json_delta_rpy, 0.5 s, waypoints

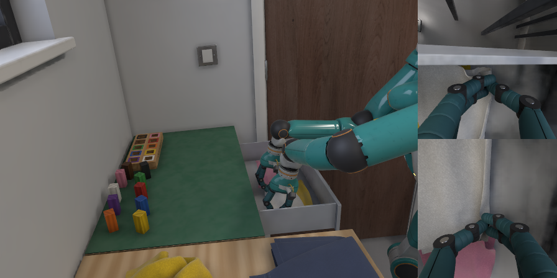R 555 -104 712, 23 7 -97, 92 30 24, 0, tips 0 -8 143, 12 -1 146, -12 4 143. L 506 57 715, 25 7 -97, 92 30 26, 0, tips 0 8 143, 12 5 145, -12 -5 145. Base. Camera 413 980 1415, 28 -87 -41, -96 -26 -10

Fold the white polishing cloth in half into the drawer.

{"right": {"position": {"x": 4.4, "y": 1.2, "z": -4.1}, "rotation": {"roll": 0.0, "pitch": -0.2, "yaw": 0.0}, "thumb": {"thumb_x": 0.0, "thumb_y": 9.8, "thumb_z": -5.2}, "index": {"index_x": 0.0, "index_y": -11.2, "index_z": -5.8}, "middle": {"middle_x": 0.0, "middle_y": -3.7, "middle_z": -1.5}}, "left": {"position": {"x": 4.2, "y": 1.5, "z": -4.1}, "rotation": {"roll": 0.2, "pitch": 0.4, "yaw": 0.1}, "thumb": {"thumb_x": 0.0, "thumb_y": -11.0, "thumb_z": -5.5}, "index": {"index_x": 0.0, "index_y": 7.2, "index_z": -4.2}, "middle": {"middle_x": 0.0, "middle_y": 9.8, "middle_z": -4.3}}, "base": {"forward": 0.1, "left": -0.1, "turn_left": 0.0}}
